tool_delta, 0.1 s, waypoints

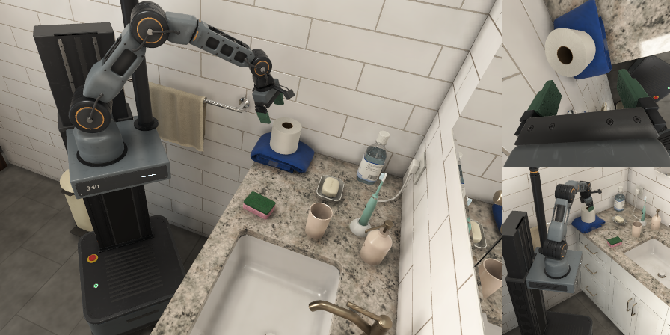R 128 617 1029, 34 93 9, -47 25 -84, 94. Camera 856, 6 65 76, 100 -9 0

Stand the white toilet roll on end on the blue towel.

done
